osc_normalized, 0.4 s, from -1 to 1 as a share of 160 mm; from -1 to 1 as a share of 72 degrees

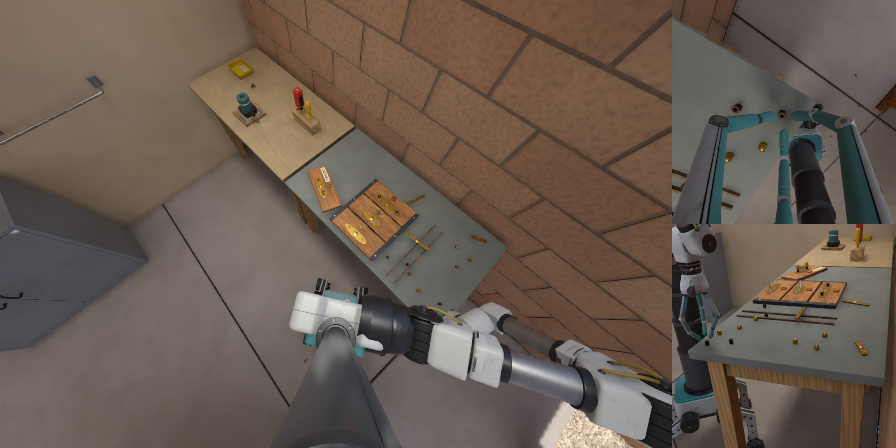R 80 -440 38, -1 0 -100, -82 58 1, 26, tips 0 -20 199, 16 10 200, -17 10 199. Base. Camera 28 0 1124, 35 8 -93, 21 -98 -1

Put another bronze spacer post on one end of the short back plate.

[0.018, -0.009, -0.102, -0.005, -0.008, -0.001, 0.70, 0.000, 0.000, 0.000, 0.000, 0.000, 0.000, 0.000, 0.000, 0.000, 0.000, 0.000, 0.000]
